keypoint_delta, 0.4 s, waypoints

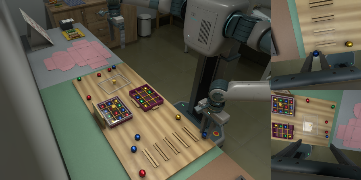R -126 525 1088, 0 100 0, -52 0 85, 128. L 306 733 550, 0 100 0, -53 0 85, 27. Base. Camera 791, -2 64 77, 100 3 0

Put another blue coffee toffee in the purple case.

R500500500500500500500500500 L450457566503499496497499504 B500500500
